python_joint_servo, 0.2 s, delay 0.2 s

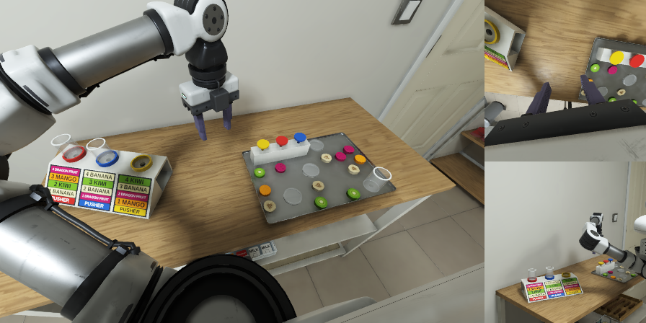R joints -58 114 66 116 58 99 93, 613 -53 210, 1 1 -100, 36 -93 -1, 58. Torso joints 567. Base. Head -15 49. Camera 245 -21 506, 64 -17 -75, -26 -97 0
arm.servo_j([-1.007, 1.998, 1.156, 2.018, 1.013, 1.728, 1.627])
arm.gripper.move(0.058)
torso.move(0.567)
base.move(0.000, 0.000, 0.000)
head.move(-0.265, 0.853)

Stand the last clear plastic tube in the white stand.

arm.servo_j([-0.741, 1.985, 1.171, 2.056, 1.022, 1.703, 1.338])
